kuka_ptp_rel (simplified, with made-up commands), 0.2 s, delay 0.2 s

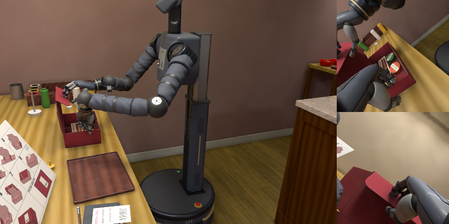R joints 39 5 -59 96 -33 -60 62, 621 83 999, 72 13 -68, 67 13 73, 30, tips 15 26 124, 21 68 125, 4 74 126, -12 69 121, -27 68 109. L joints 46 42 -46 81 92 -77 -65, 540 212 875, 1 -2 -100, -4 100 -2, 31, tips 15 -23 125, 21 -70 125, 4 -70 125, -12 -70 122, -27 -73 109. Torso joints 715. Base. Camera 554 1522 1480, -28 -89 -37, -96 29 2

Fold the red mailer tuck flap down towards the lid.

R: PTP_REL {A1 -0.03, A2 -0.08, A3 -0.03, A4 -0.07, A5 -0.10, A6 0.00, A7 0.05}
R: GRIP(23.9)
R: SET_middle({middle_x -0.1, middle_y -2.8, middle_z 0.1})
L: GRIP(31.0)
